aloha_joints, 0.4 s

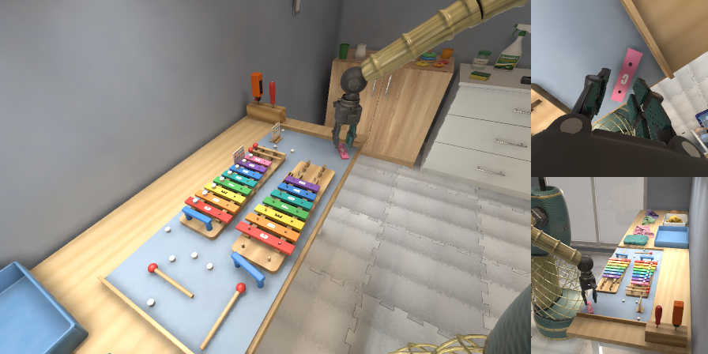R joints 139 57 12 105 -70 -53 -107, 658 -521 66, 0 1 -100, -75 -66 -1, 40. Torso joints 593. Base. Camera 371 293 581, 50 -58 -64, -78 -62 -5
[2.426, 0.996, 0.214, 1.839, -1.225, -0.926, -1.870, 0.36, 0.593, 0.000, 0.000, 0.000]

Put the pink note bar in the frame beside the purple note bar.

[2.425, 0.995, 0.202, 1.829, -1.226, -0.922, -1.851, 0.36, 0.593, 0.000, 0.000, 0.000]
